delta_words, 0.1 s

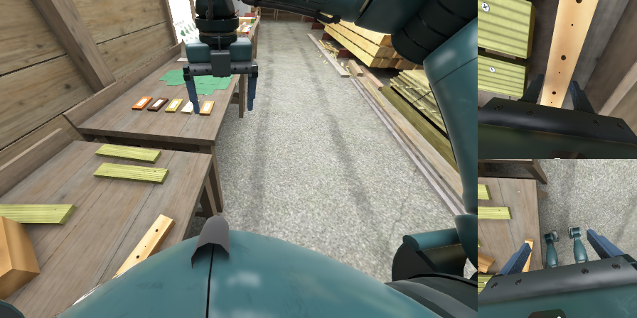R -35 183 334, 0 100 0, 99 0 12, 110. L -809 465 -58, 0 100 0, -99 0 10, 52. Base. Camera 500, 0 73 68, 100 0 0

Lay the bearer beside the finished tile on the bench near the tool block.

R right 0 L down 11 near 1 B500500500
